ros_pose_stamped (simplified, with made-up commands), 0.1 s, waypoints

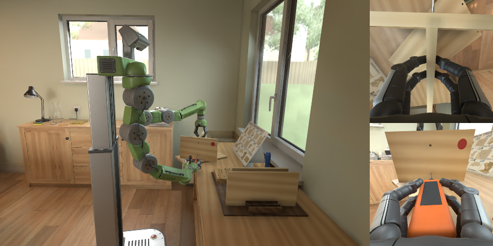R 437 173 787, 43 90 0, 90 -43 0, 31, tips 19 -23 144, 18 24 145, -18 26 146, -18 -25 145. L 535 382 907, 3 1 -100, -90 43 -2, 7, tips 18 11 145, 18 -12 145, -18 -13 145, -18 11 145. Base. Camera 117 -1211 1362, 17 96 -20, 98 -17 1
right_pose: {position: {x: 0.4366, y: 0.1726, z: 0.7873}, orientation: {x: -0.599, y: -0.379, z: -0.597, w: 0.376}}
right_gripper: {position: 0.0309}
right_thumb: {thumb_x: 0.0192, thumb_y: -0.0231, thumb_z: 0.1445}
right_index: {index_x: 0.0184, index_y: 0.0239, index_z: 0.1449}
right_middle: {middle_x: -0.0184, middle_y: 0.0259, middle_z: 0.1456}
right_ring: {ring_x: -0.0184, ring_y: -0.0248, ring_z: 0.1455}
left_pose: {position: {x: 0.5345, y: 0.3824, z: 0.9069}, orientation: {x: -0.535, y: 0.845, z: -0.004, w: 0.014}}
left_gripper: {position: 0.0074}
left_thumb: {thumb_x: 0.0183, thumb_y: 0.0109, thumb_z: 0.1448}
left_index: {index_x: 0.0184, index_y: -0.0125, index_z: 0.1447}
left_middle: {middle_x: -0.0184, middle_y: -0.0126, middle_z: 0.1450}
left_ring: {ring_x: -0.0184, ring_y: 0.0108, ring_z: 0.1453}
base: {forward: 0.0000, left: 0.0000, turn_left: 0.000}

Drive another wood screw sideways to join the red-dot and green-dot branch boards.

right_pose: {position: {x: 0.4469, y: 0.1369, z: 0.8290}, orientation: {x: -0.644, y: -0.410, z: -0.545, w: 0.348}}
right_gripper: {position: 0.0163}
right_thumb: {thumb_x: 0.0185, thumb_y: 0.0123, thumb_z: 0.1255}
right_index: {index_x: 0.0214, index_y: -0.0257, index_z: 0.1127}
right_middle: {middle_x: -0.0184, middle_y: -0.0249, middle_z: 0.1145}
right_ring: {ring_x: -0.0184, ring_y: 0.0255, ring_z: 0.1143}
left_pose: {position: {x: 0.5284, y: 0.3758, z: 0.8810}, orientation: {x: -0.534, y: 0.845, z: -0.001, w: -0.001}}
left_gripper: {position: 0.0000}
left_thumb: {thumb_x: 0.0185, thumb_y: -0.0233, thumb_z: 0.1218}
left_index: {index_x: 0.0184, index_y: 0.0344, index_z: 0.1080}
left_middle: {middle_x: -0.0184, middle_y: 0.0344, middle_z: 0.1083}
left_ring: {ring_x: -0.0184, ring_y: -0.0363, ring_z: 0.1070}
